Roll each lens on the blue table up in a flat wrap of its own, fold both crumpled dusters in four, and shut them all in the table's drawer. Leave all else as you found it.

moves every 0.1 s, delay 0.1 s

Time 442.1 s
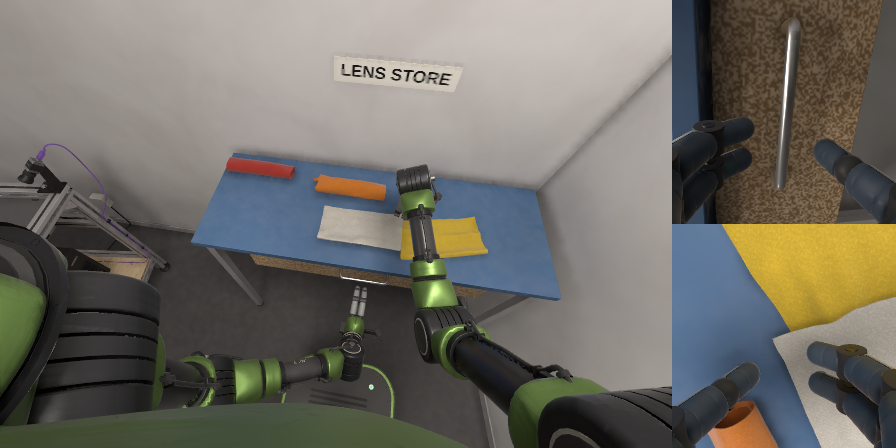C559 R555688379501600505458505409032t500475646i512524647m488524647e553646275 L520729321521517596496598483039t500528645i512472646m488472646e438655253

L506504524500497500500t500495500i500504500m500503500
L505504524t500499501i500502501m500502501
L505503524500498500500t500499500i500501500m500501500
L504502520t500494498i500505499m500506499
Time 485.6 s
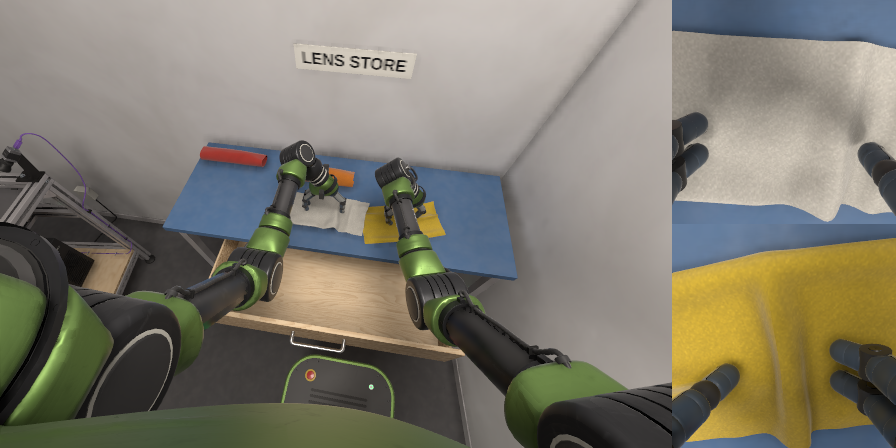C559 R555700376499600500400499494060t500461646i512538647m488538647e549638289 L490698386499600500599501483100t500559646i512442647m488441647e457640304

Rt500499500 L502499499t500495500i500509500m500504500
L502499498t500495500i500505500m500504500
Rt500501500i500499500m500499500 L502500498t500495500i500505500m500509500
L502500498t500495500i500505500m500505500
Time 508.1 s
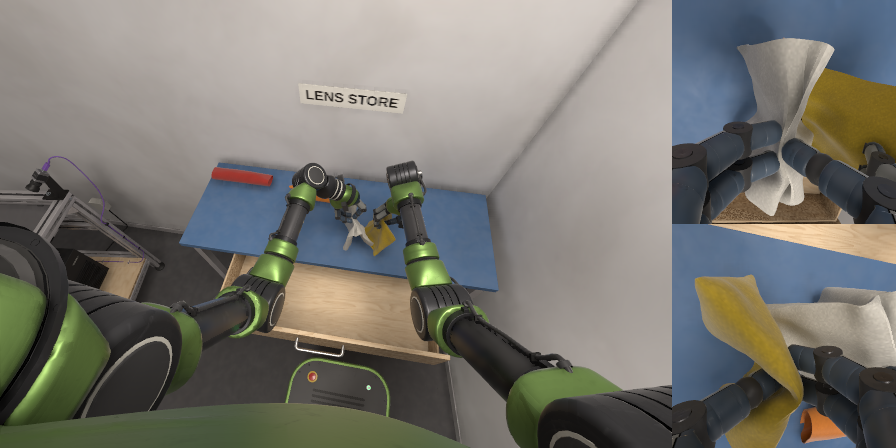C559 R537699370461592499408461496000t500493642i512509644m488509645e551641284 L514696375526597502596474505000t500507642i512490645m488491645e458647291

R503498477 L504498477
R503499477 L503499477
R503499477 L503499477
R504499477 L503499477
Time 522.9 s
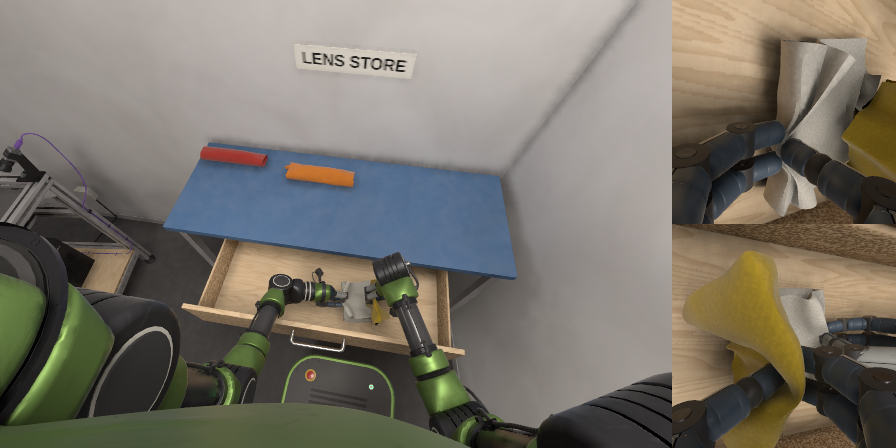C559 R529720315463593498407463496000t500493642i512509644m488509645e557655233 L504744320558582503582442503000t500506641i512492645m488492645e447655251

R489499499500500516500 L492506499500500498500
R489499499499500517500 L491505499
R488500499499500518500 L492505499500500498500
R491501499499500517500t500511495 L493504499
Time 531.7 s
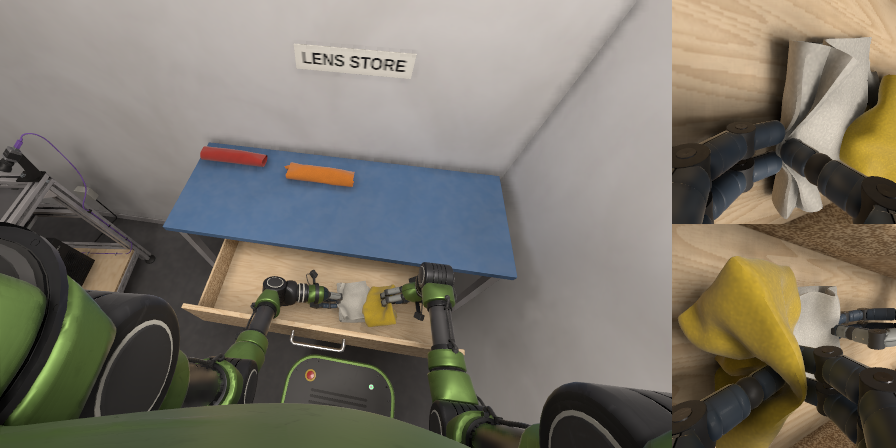C559 R541731316432574497426432497000t500493642i512509645m488509645e556655234 L500747320560580503580440503000t500506641i512492645m488492645e447655254

R498487499500500509500
R498487499500500511500
R498487499500500513500t500511495
R498488499499500515500
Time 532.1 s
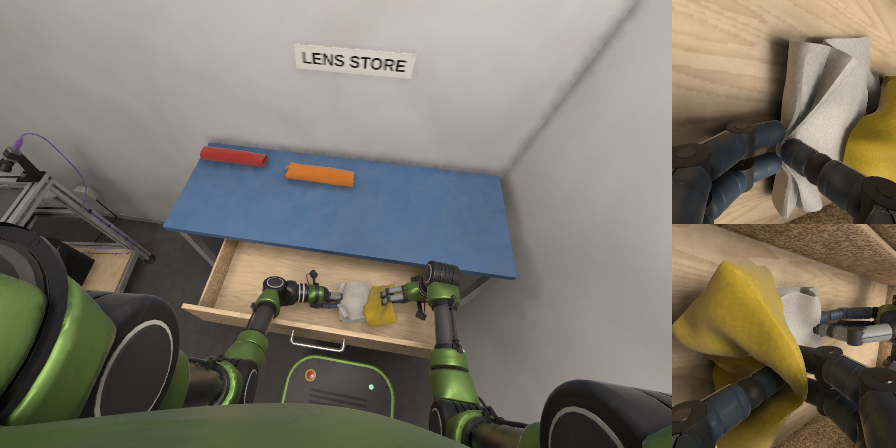C559 R540728316426567497433426497000t500493642i512509645m488509645e556655235 L500747320560580503580440503000t500506641i512492645m488492645e447655254

R498489499499500519500
R498489499499500522500
R499490499499500524500i500489496
R499491499499500524500
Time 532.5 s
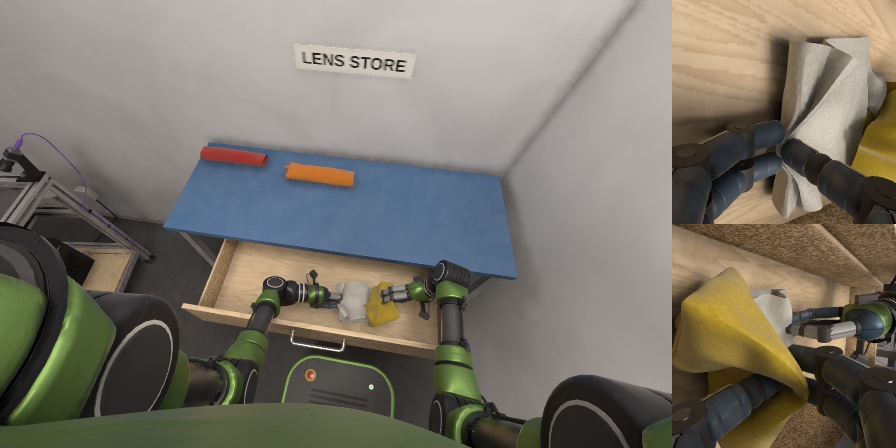C559 R539724316415553496447415498000t500493642i512509645m488509645e556655237 L500747320560580503580440503000t500506641i512492645m488492645e447655254

R500492500499500520500
R500494499499500516500m500489495
R500495500
R500497499500500505500
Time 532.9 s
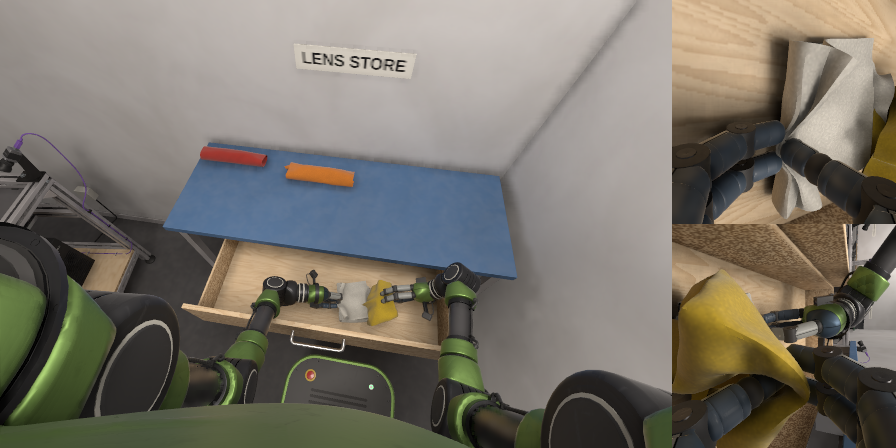C559 R539721316405532496468405499000t500493642i512509645m488509645e558655242 L500747320560580503580440503000t500506641i512492645m488492645e447655254

hold
hold
hold
hold
hold
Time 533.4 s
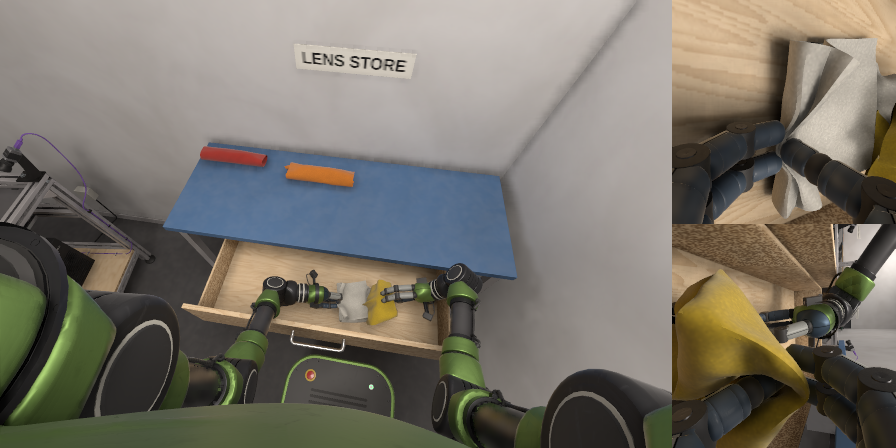C559 R539720316404528496472404499000t500493642i512509645m488509645e559655243 L500747320560580503580440503000t500506641i512492645m488492645e447655253

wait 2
R501503499
R502507499500500499500
R505511500500500498500
R508515500500500497500
R511516500501500495500
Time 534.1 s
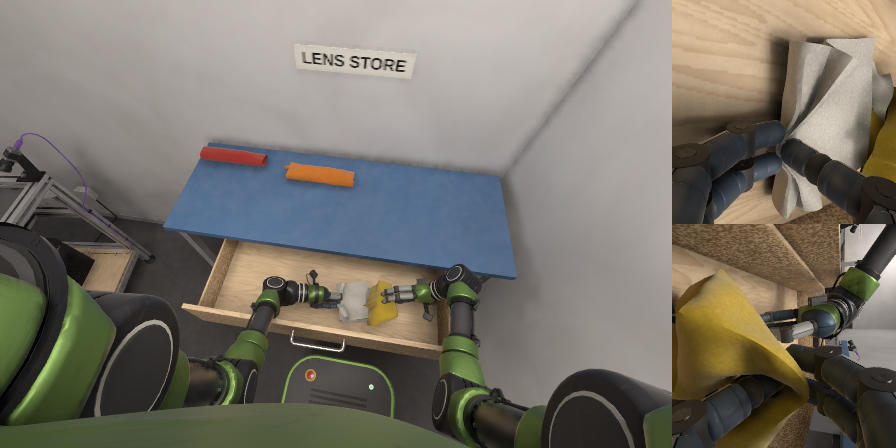C559 R540722316404529496471404499000t500493642i512509645m488509645e559655244 L500747320560580503580440503000t500506641i512492645m488492645e447655254

R513517499500500494500
R514515500501500491500 L501499500
R515514500501500489500 L502499500
R516512500501500488500 L504499500
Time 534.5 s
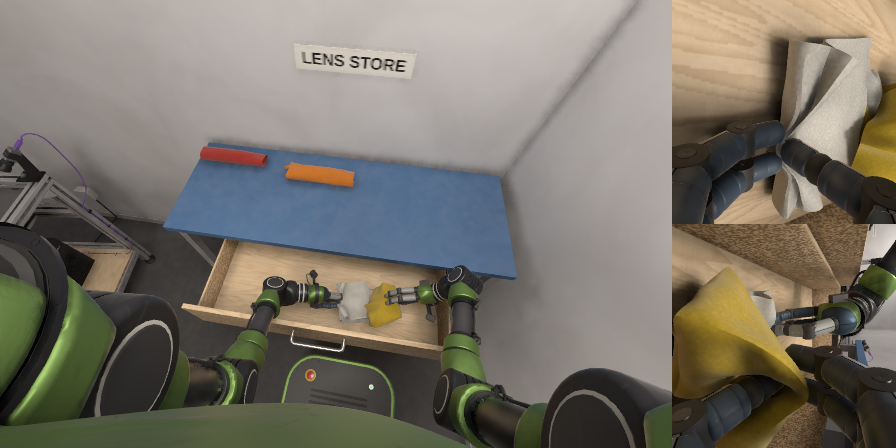C559 R544728316406535496465406499000t500493642i512509645m488509645e560655246 L500747320560580503580440503000t500506641i512492645m488492645e447655253

R517511500501500488500 L505500499
R515508500500500490500 L505500499
R512506500500500492500
hold
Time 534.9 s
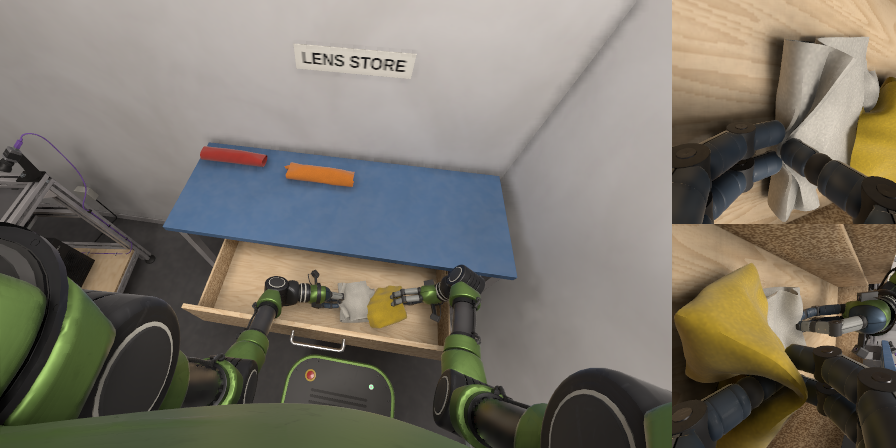C559 R549731316411546496454411498000t500493642i512509645m488509645e560655245 L502747320560580503580440503000t500506641i512492645m488492645e447655254

hold
hold
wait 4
R502501499500500498500 L501499500
R504503499501500495500 L502499500
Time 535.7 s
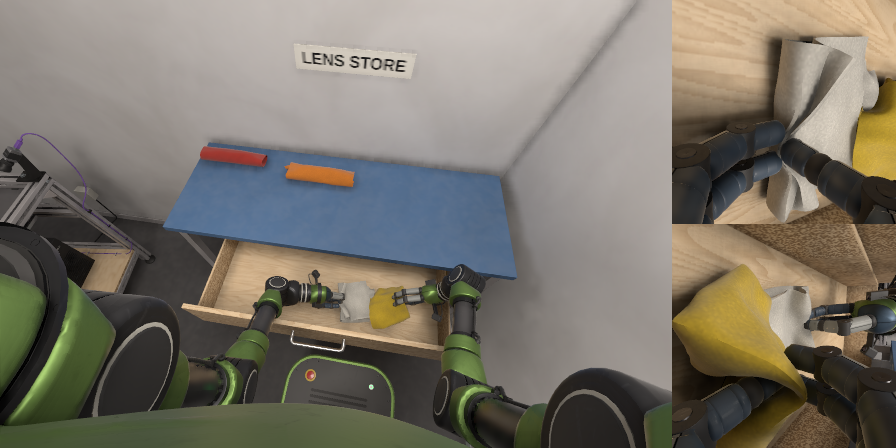C559 R550732316413548496452413498000t500493642i512509645m488509645e560655245 L502747320560580503580440503000t500506641i512492645m488492645e447655254

R507506500501500492500 L503499500
R509508500501500490500 L504499499
R510511500501500488500 L504500499
R510512500501500487500 L505500499
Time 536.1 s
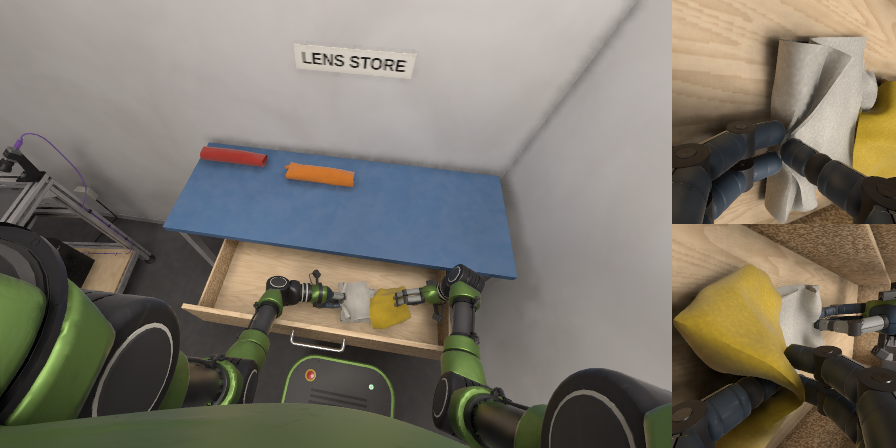C559 R552734316416554496446416498000t500493642i512509645m488509645e559655244 L503746320560580503580440503000t500506641i512492645m488492645e447655254

R509512500501500487500 L504500500
R509512500501500486500 L504499500
R507513500501500486500 L503499500
R506514500501500487500t500512494 L503499499
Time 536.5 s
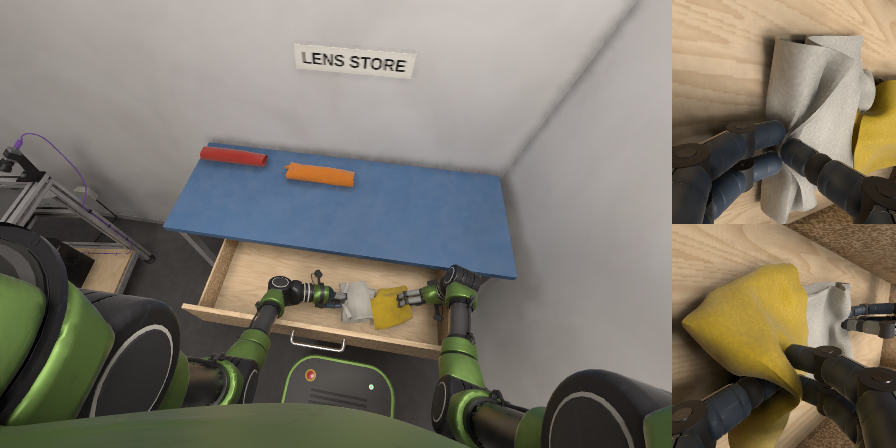C559 R555738317424565497435424497000t500493642i512509645m488509645e559655243 L504747320560580503580440503000t500506641i512492645m488492645e447655254

R505512499500500489500
R503509499500500492500
R502505499500500495500
hold
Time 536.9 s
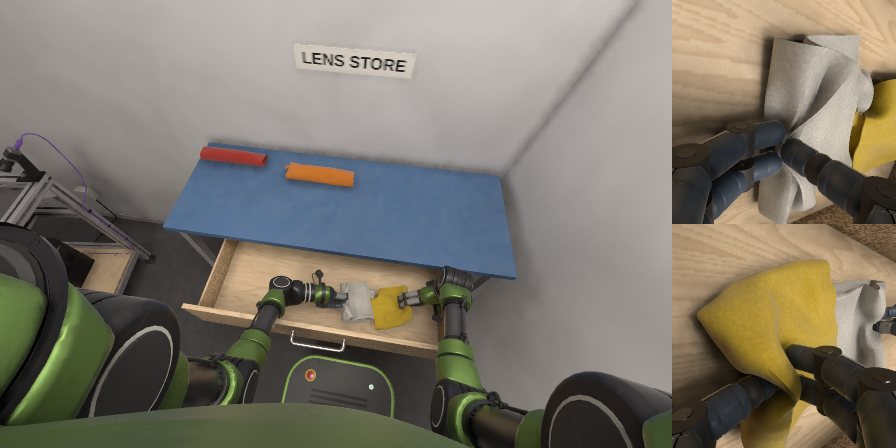C559 R557742317433574497426433497000t500493642i512509645m488509645e558655242 L505746320560580503580440503000t500506641i512492645m488492645e447655254

hold
hold
hold
R501502499500500499500
R502503500500500498500 L500500500
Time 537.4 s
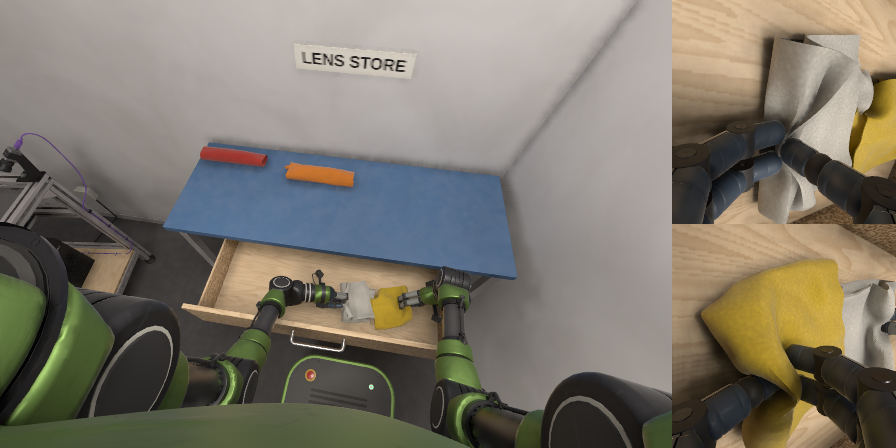C559 R558743317434575497425434496000t500493642i512509645m488509645e558655242 L505746320560580503580440503000t500506641i512492645m488492645e447655254

R503506500500500496500
R503507500501500495500
R502508499501500494500
R501507499501500494500t500511495m500489496
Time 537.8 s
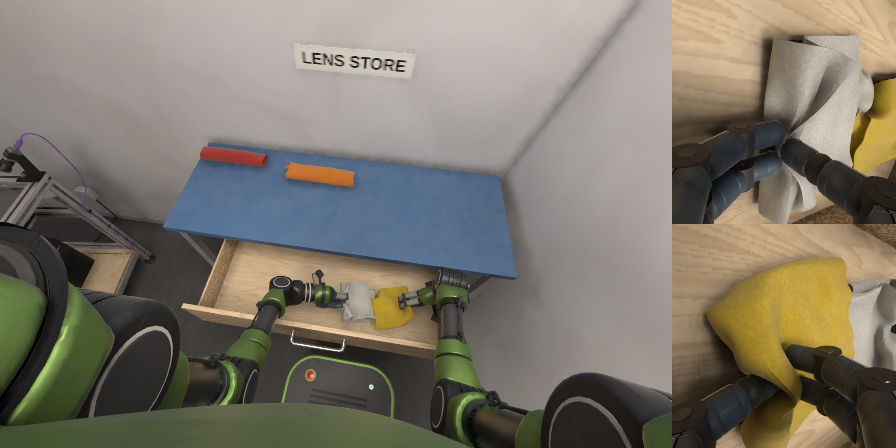C559 R559745317437578497422437496000t500493642i512509645m488509645e558655242 L505747320560580503580440503000t500506641i512492645m488492645e447655254

R501503499500500494500t500507497i500493497m500493497 L498499499t500494498i500506498m500506498
R501499500500500495500t500497501i500502500m500501500 L497498498500500501500t500504502i500497500m500497500
R501497500500500496500t500489503i500509501m500508501 L497498498500500502500t500512504i500491502m500491502
R500497500500500496500t500489503 L498498499500500503500
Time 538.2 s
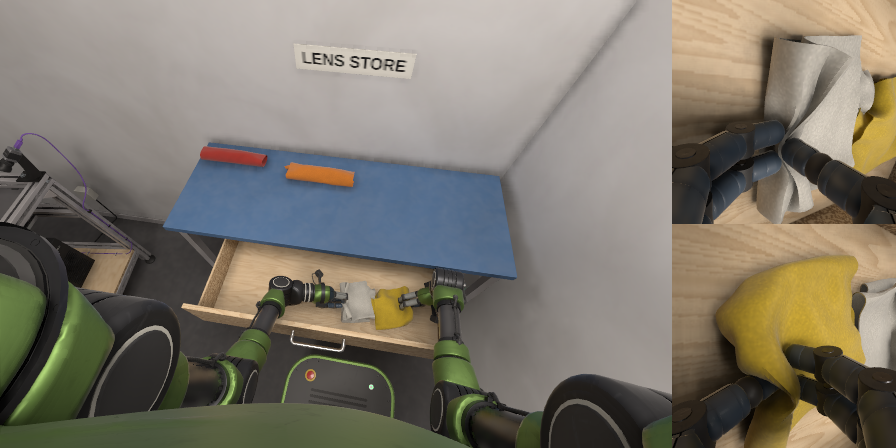C559 R559746317442581497419442496001t500492643i512510645m488510645e557655241 L504746320559580503580441503000t500508643i512491645m488491645e447655254

R499497499t500486502i500511501m500511501 L499497499500500503500t500513503i500489502m500489502
R498497499501500497500t500494501i500505501m500505501 L500497499500500503500t500505501i500495501m500495501
R498497499501500497500t500493500i500507500m500507500 L501497499500500503500t500507500i500493500m500493500
R498497499501500496500t500496500m500505500 L501497500t500503500i500497500m500497500
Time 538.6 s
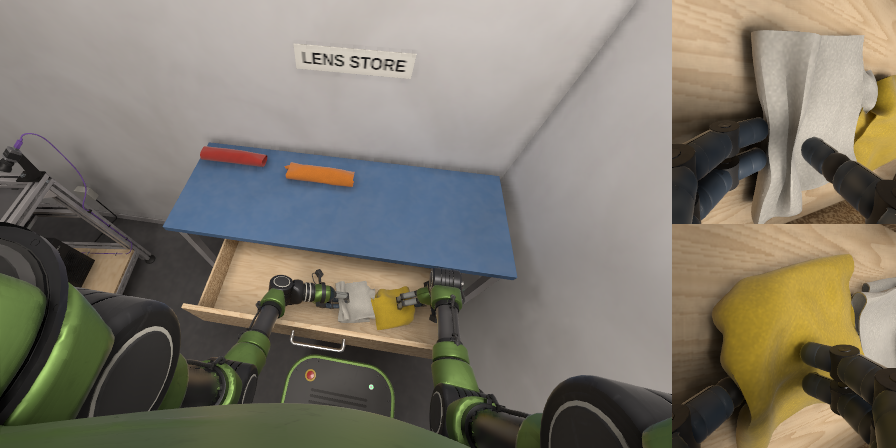C559 R559745317445583497417445496023t500479645i512520647m488519646e557655240 L504746320557582503582443503023t500521646i512481647m488481647e447655252

R498497499t500494500i500507500m500507500 L501497500500500503500t500507500i500493500m500493500
R498497499500500497500i500504500m500504500 L501497500t500503500i500497500m500497500
R498497499500500497500t500494500i500506500m500506500 L502497499500500503500t500507500i500493500m500493500
R497497499500500497500 L502497499500500503500t500502500i500497500m500497500
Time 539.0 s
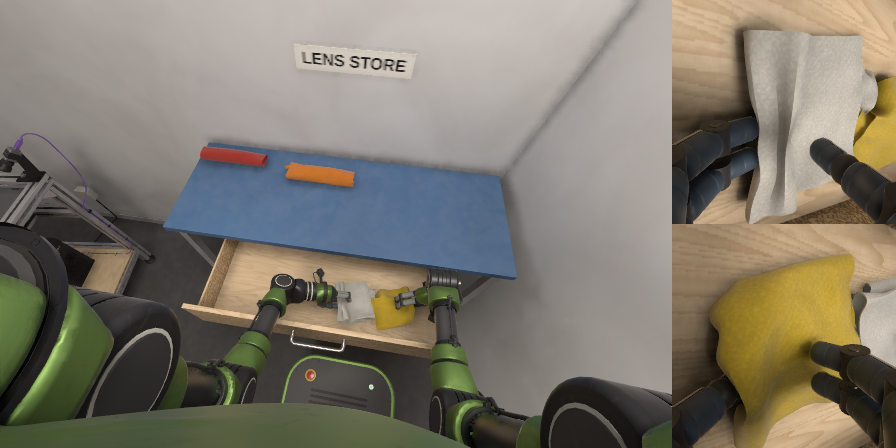C559 R559744317448585498415448496036t500473645i512526646m488526646e557655239 L504745320554584502584446503034t500527646i512475647m488475647e447655251

R497497499500500497500t500496500i500504500m500505500 L502497499500500503500t500505500i500495500m500494500
R497497500500500496500 L502497499500500503500
R497497500 L501497499
R497497500500500497500 L501497500500500502500
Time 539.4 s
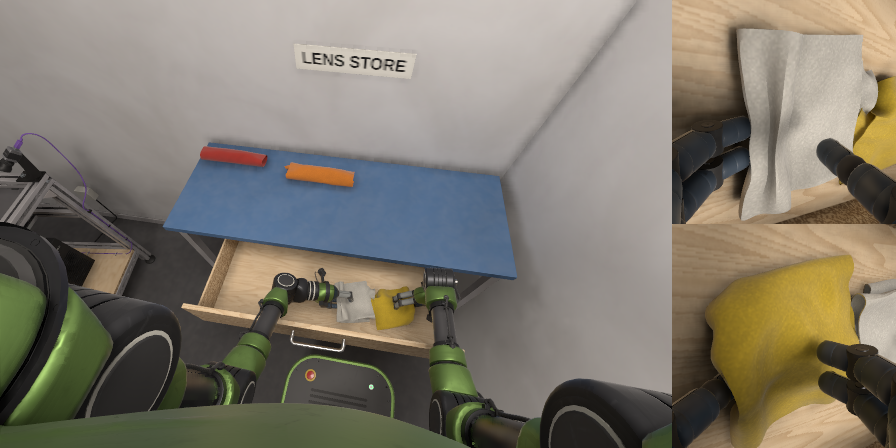C559 R558744317451587498413451496045t500469645i512530646m488531646e556655238 L505744320552586502586448503045t500532646i512470647m488469647e446655250

R498498499 L501498500500500502500
hold
hold
L500499499
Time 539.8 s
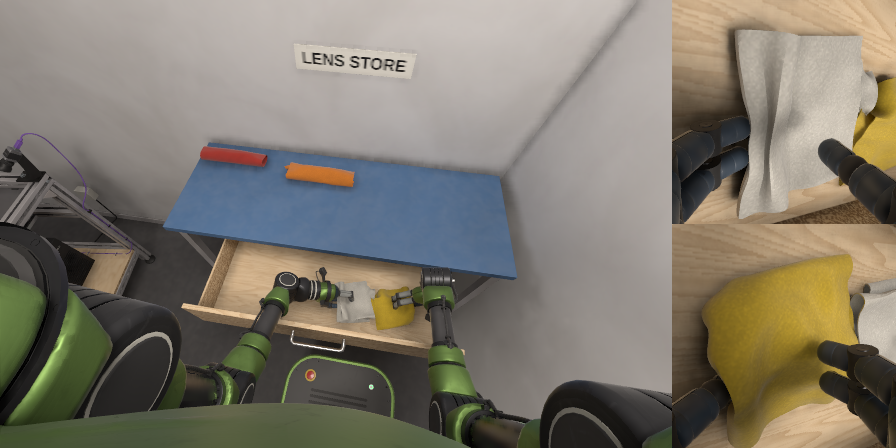C559 R557743317453588497412453496045t500468645i512530646m488531646e556655237 L505744320550587502587450503046t500532646i512470647m488469647e446655250

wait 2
R501500499501500499500 L498500499
R503500500501500497500 L497500499
R506500500501500496500 L494500499500500501500
R508500500500500494500 L493500499
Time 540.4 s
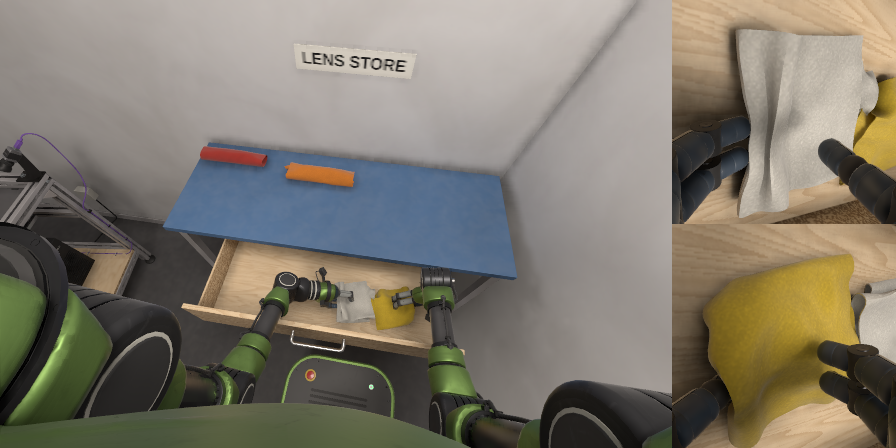C559 R558743317454589498412454496045t500468645i512530646m488531646e556655237 L505744320550587502587450503046t500532646i512470647m488469647e446655249

R510501500500500494500 L491500499500500502500
R510501500500500493500 L491500499
R511501500500500493500 L491500500500500502500
R510501500500500493500 L491500500
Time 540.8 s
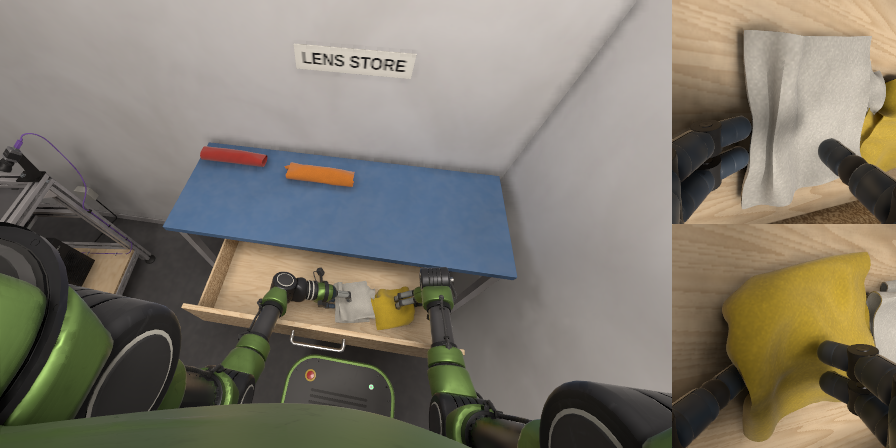C559 R561744317459591498409459496045t500468645i512530646m488531646e556655237 L503744320549587502587451503046t500532646i512470647m488469647e446655249

R509501500 L492500499
R506501499501500496500 L494499499500500501500
R504500499
hold
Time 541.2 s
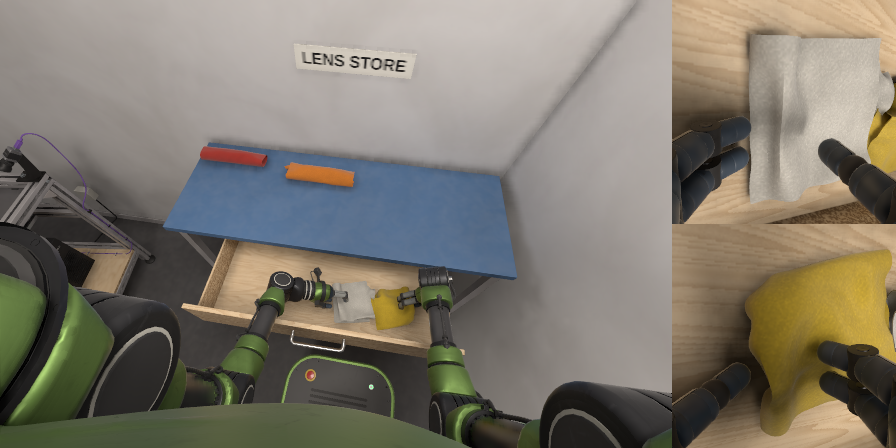C559 R564744317465594498407465496045t500468645i512530646m488531646e556655237 L500744320548588502588452503046t500532646i512470647m488469647e446655248

hold
hold
R496494497
R493488495500500501500
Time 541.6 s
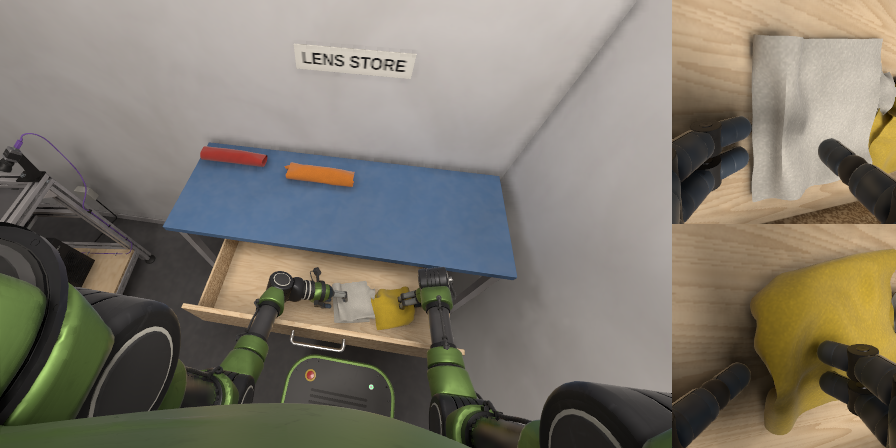C559 R564744317466594499406466495045t500468645i512530646m488531646e556655237 L500744320547588502588453503046t500532646i512470647m488469647e446655248

R490483493500500502500
R489481492
R488480493500500502500
R488482493499500502500
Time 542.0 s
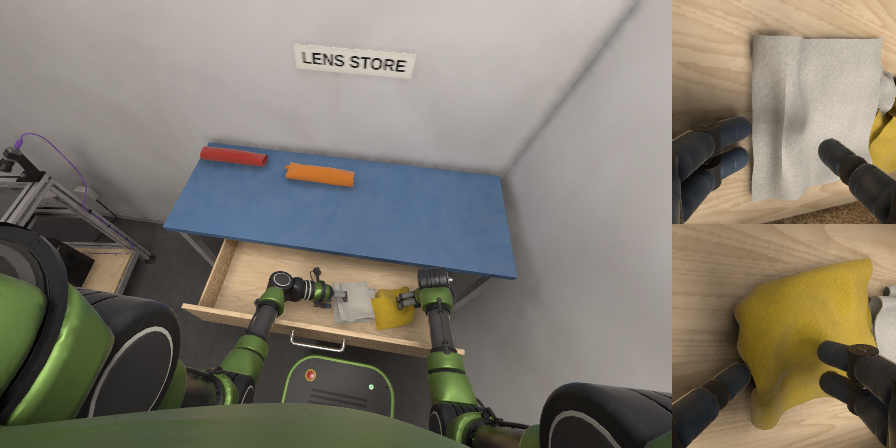C559 R561740315465594499407465495045t500468645i512530646m488531646e556655234 L500744320547588502588453503046t500532646i512470647m488469647e446655248

R491486495
hold
R498496498500500501500
hold
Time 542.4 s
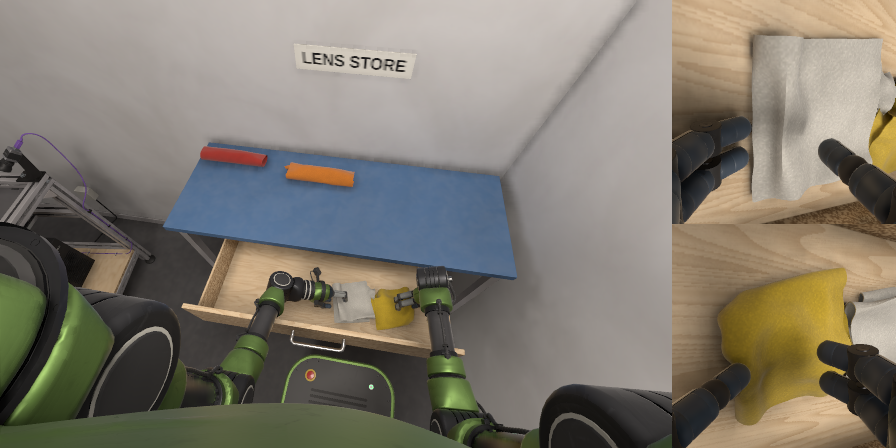C559 R559736314463593498407463496045t500468645i512530646m488531646e556655231 L500744320547588502588453503046t500532646i512470647m488469647e446655248

hold
R500500499
hold
R499500499500503499500
R498499499501508498500m500499500
R497498498501514496500
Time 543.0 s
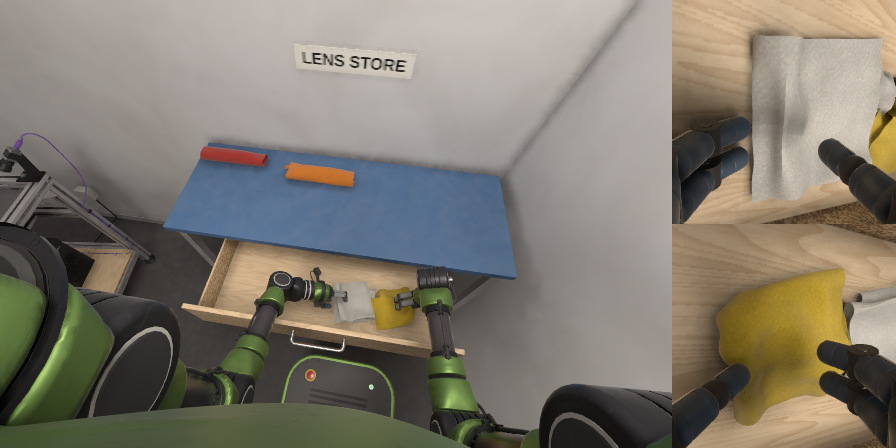C559 R559736314463593498407463496045t500468645i512530646m488531646e556655231 L500744320547588502588453503046t500532646i512470647m488469647e446655248

R497497497501518494500
R496497497501521493500
R496497498501523492500t500501500
R495498498501523492500
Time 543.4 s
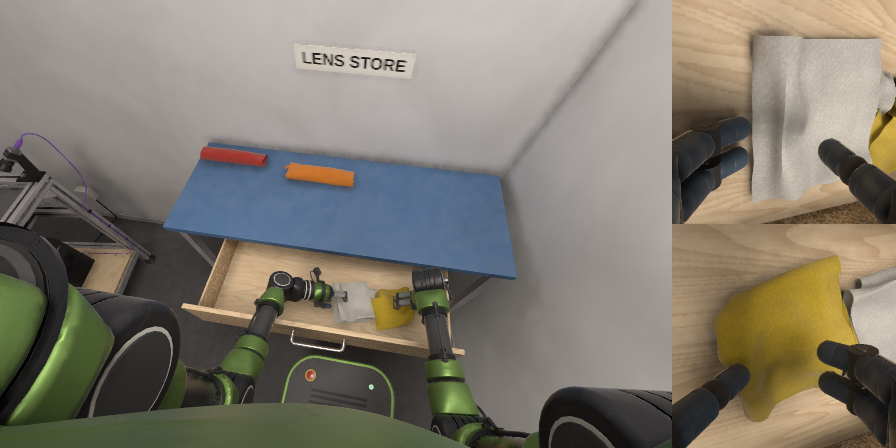C559 R558735313468595505406468511045t500468645i512530646m488531646e556655229 L500744320547588502588453503046t500532646i512470647m488469647e446655248

R495498498501524492500
R495498498502524493500
R495498498502524493500
R495498498502523493500i500499500m500499500
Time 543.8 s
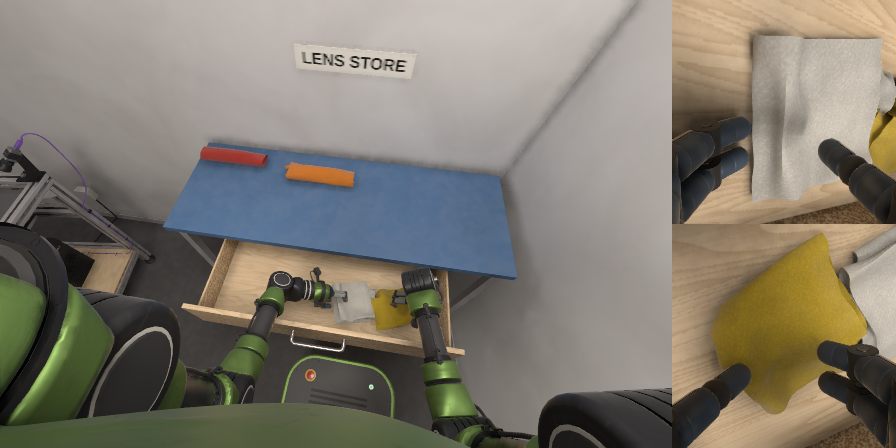C559 R556735313480597514410476538044t500469645i512530646m488531646e557655229 L500744320547588502588453503046t500532646i512470647m488469647e446655248

R495498498501523492500
R494498498501523492500
R494498498501523493500
R494499498501524494500t500504499i500497500m500498500
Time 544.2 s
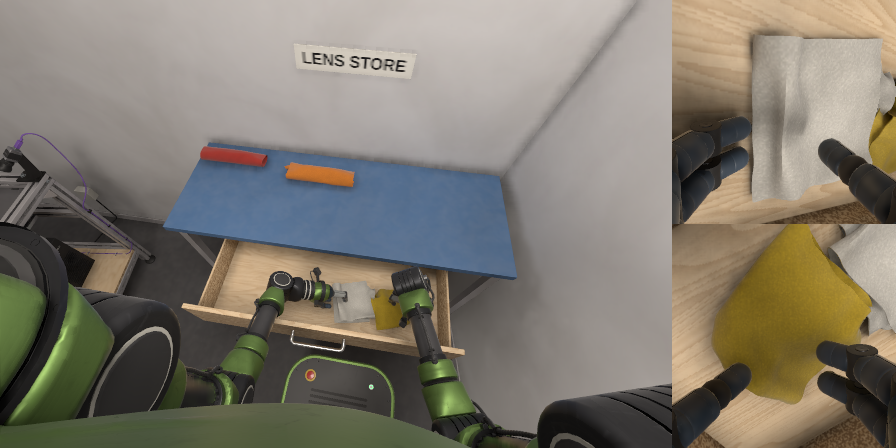C559 R555734313491598519419482556043t500469645i512530646m488530646e557655230 L500744320547588502588453503046t500532646i512470647m488469647e446655248

R495499497501524495500t500501500i500500501m500500501
R495500497502524498500t500503500i500498500m500498500
R495500497503523501500t500500501i500499500m500499500
R496499498504523504500i500499500
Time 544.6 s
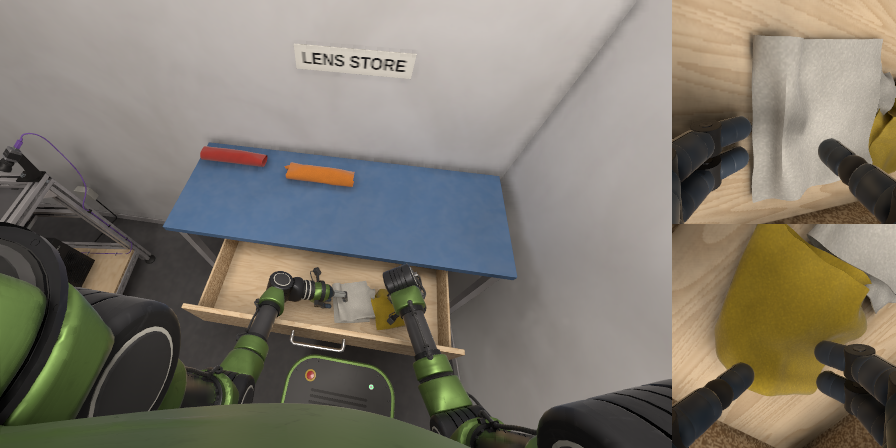C559 R554734313502598521435485575041t500471645i512529647m488529647e557655232 L500744320547588502588453503046t500532646i512470647m488469647e446655248

R496499498504523506500t500499500
R496499497505524506500
R496500497505524506500
R495500497505524506500
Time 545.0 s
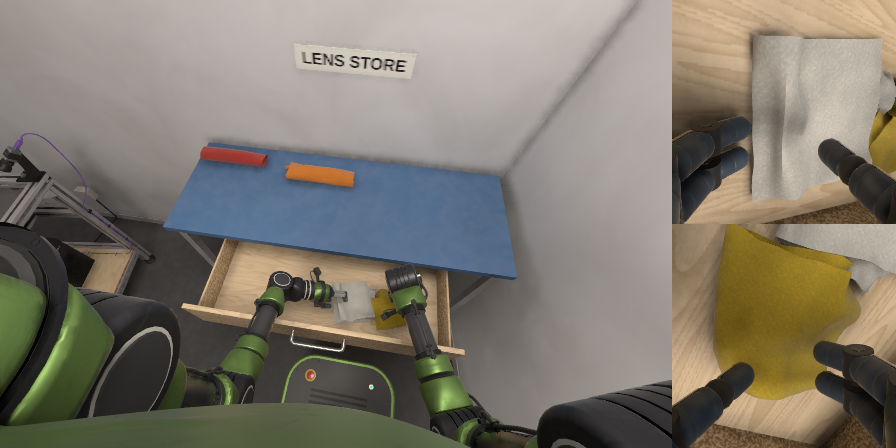C559 R553734312503597525456479587040t500471646i512528647m488528647e557655231 L500744320547588502588453503046t500532646i512470647m488469647e446655248

R495500497505523507500
R495500497505523507500
R495499497504522506500
R497499497503516505500
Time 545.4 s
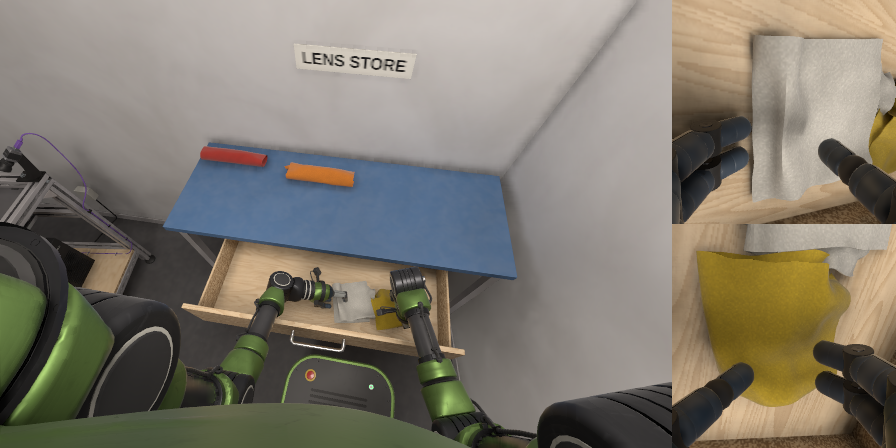C559 R551734312504596529481472594040t500471645i512528647m488528647e557655229 L500744320547588502588453503046t500532646i512470647m488469647e446655248

R498499498502510503500
hold
hold
R500500499500500500500
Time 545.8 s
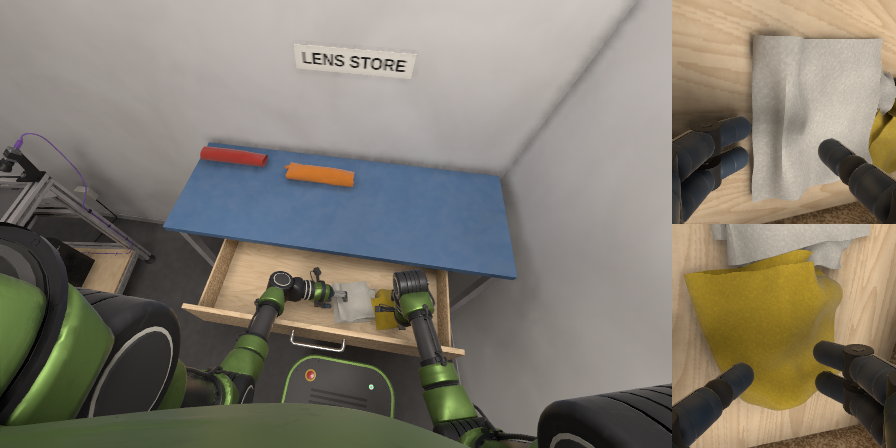C559 R550734311504595531496469595040t500471645i512528647m488528647e557655228 L500744320547588502588453503046t500532646i512470647m488469647e446655248

hold
R500500499500501500500i500499500
R498499499502507502500t500501500m500499500
R497499498503514504500
R495499497503519505500
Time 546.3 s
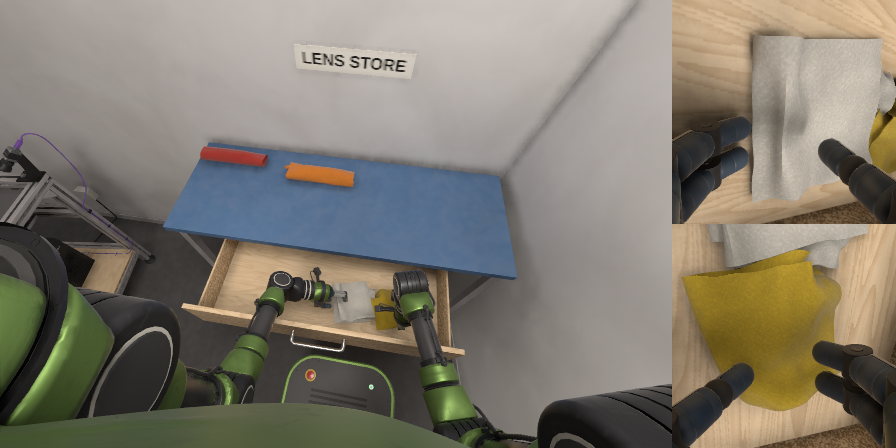C559 R550734311504595532500468595039t500471645i512527647m488528647e557655228 L500744320547588502588453503046t500532646i512470647m488469647e446655248

R495500496502522506500i500499500
R494500497500523506500m500499500
R494500497498524507500
R494501497496524507500
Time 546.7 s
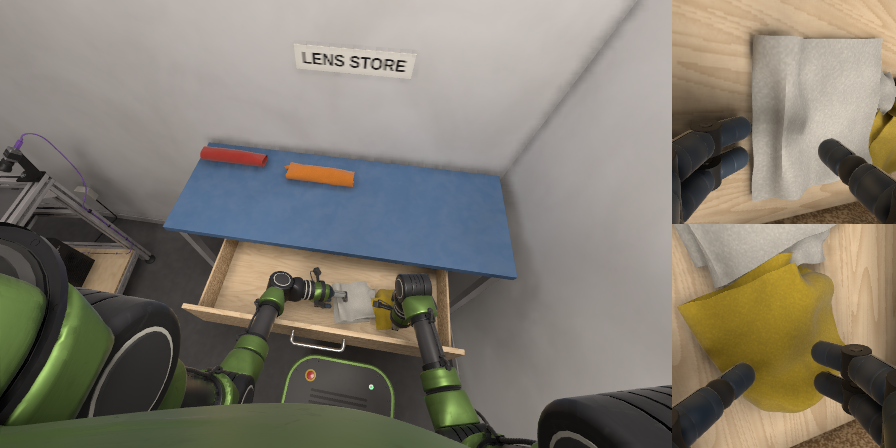C559 R549734311506595532523467592038t500472645i512527647m488527647e557655226 L500744320547588502588453503046t500532646i512470647m488469647e446655248

R494501496496523507500
R493502496496523507500
R493502496496523507500
R493502496496523508500t500501500
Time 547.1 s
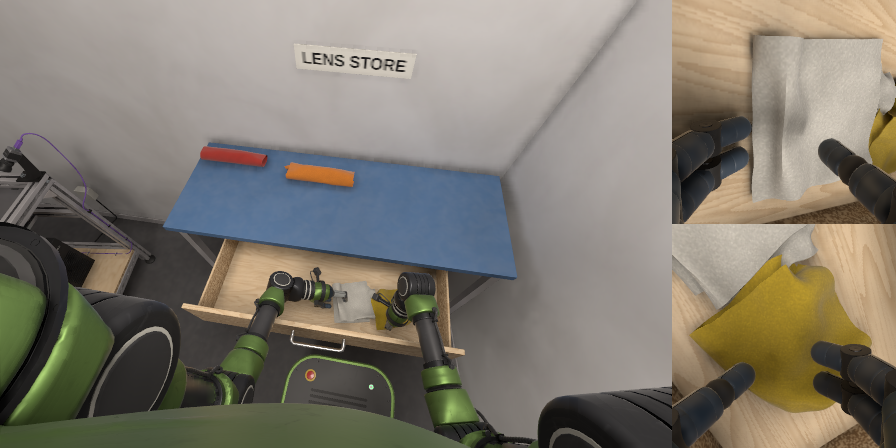C559 R547735310507596526547474584038t500472645i512526647m488527647e557655226 L500744320547588502588453503046t500532646i512470647m488469647e446655248

R493502496496523508500
R493503495496524507500
R493503495496524507500i500499500
R493504495496524506500m500499500
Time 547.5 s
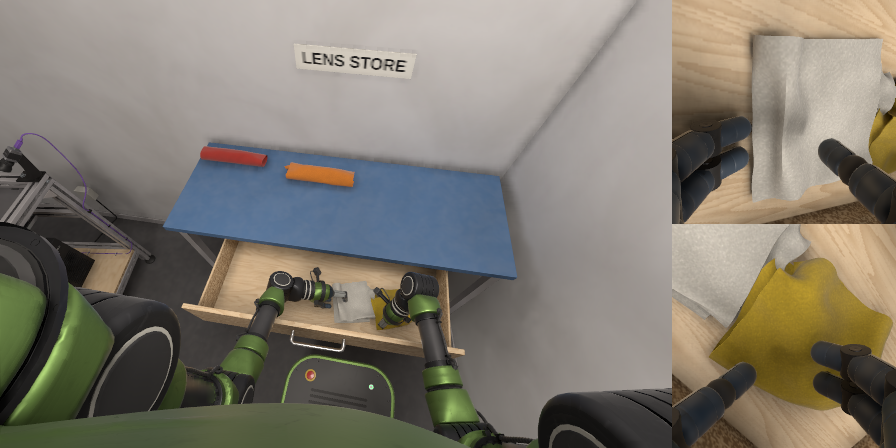C559 R544736308505598520569482570037t500472645i512526647m488527647e556655226 L500744320547588502588453503046t500532646i512470647m488469647e446655248

R493504495496523506500
R493505495496523505500
R493505495495524505500
R493506495495524504500t500501500
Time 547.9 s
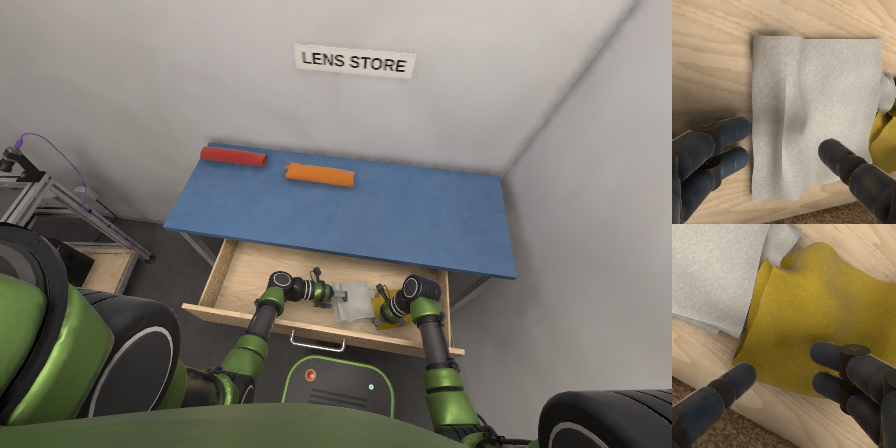C559 R542737307504599515585489551036t500473645i512526647m488526646e556655226 L500744320547588502588453503046t500532646i512470647m488469647e446655248

R493507495494524504500
R492509495494524503500
R492510495494524503500i500499500
R492510495495524503500m500499500
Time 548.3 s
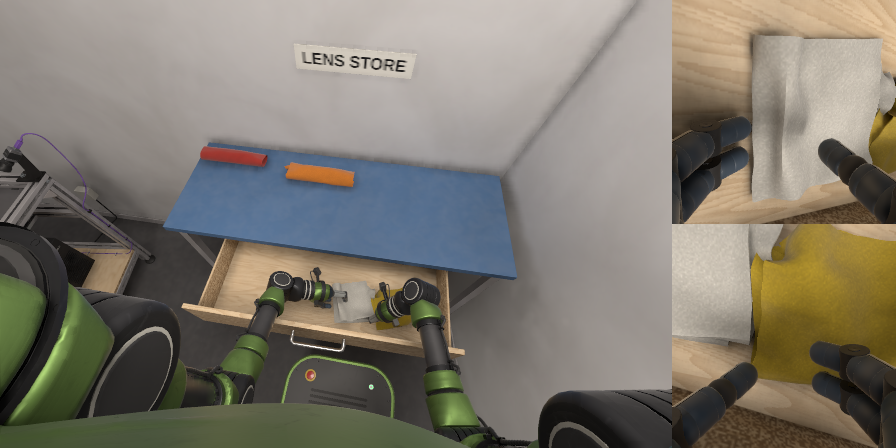C559 R540740306503600507596495528035t500473645i512526647m488526646e556655225 L500744320547588502588453503046t500532646i512470647m488469647e446655248

R493510494495523503500
R494509495496519503500
R495507496497515502500
hold
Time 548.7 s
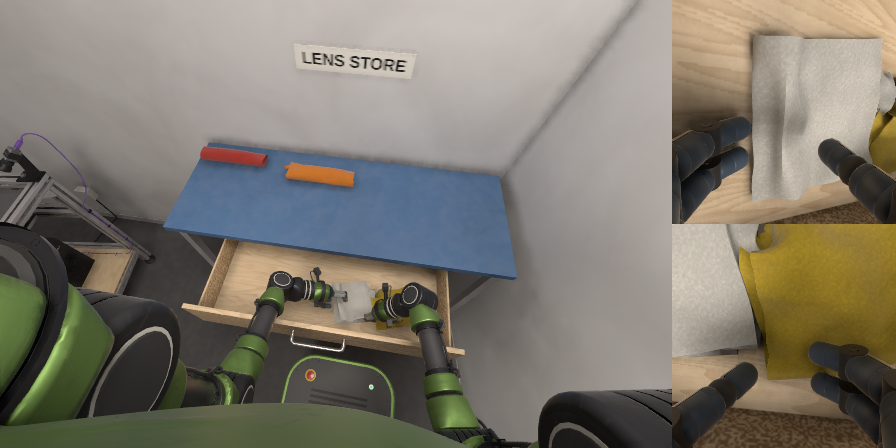C559 R538743304501600501600499505034t500473645i512525647m488525646e556654224 L500744320547588502588453503046t500532646i512470647m488469647e446655248

hold
hold
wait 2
R501501499
R501503498500500499500
